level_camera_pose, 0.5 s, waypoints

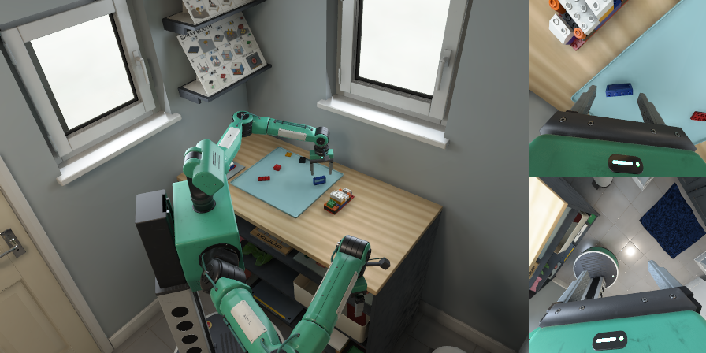R 171 1103 778, 0 100 0, 20 0 -98, 110. L 170 1283 1629, -1 100 0, -100 -1 3, 77. Base. Camera 1374, -5 62 78, 100 8 0
R543776445500600500520500402110 L542821657499600500400499503077 B500500500

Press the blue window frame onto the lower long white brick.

L541826662500600500403500476077
